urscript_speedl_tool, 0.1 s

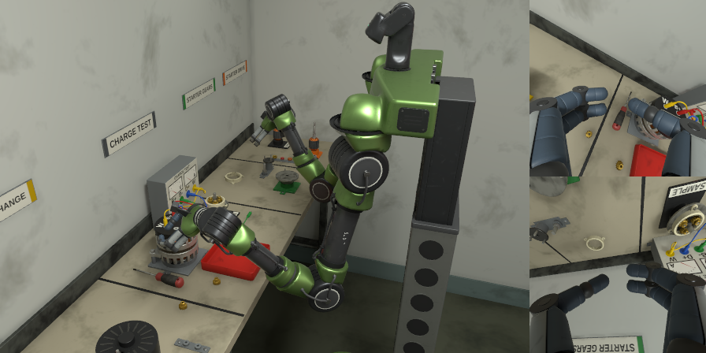R -43 706 1746, -51 82 25, -44 0 -90, 21, tips 0 -19 129, 12 19 131, -12 18 130. L -292 709 1073, -82 54 22, 6 -29 96, 25, tips 0 22 129, 12 -21 130, -12 -21 130. Base. Camera 964, -1 44 90, 100 2 0

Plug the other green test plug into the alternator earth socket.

speedl(in_tool([0.001, 0.003, -0.003, 0.00, 0.00, 0.00]), a=5) # right
rq_move(213) # right
set_thumb([0.000, 0.000, 0.000]) # right
set_index([0.000, 0.000, 0.000]) # right
set_middle([0.000, 0.000, 0.000]) # right
speedl(in_tool([0.000, -0.004, -0.002, 0.00, 0.00, 0.00]), a=5) # left
rq_move(204) # left
set_thumb([0.000, 0.000, 0.000]) # left
set_index([0.000, 0.000, 0.000]) # left
set_middle([0.000, 0.000, 0.000]) # left
set_base([0.000, 0.005, 0.00])
